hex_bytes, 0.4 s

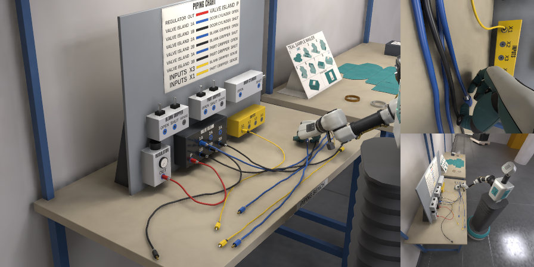R 440 961 2097, 15 72 68, -99 6 15, 12, tips 18 27 107, 17 66 108, 6 43 74, -10 40 66, -21 39 60. Base. Camera 963, 0 40 92, 100 1 0

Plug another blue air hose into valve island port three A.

800800800800800800F518008467F780D7A57FF800800800800800800800800800800800800
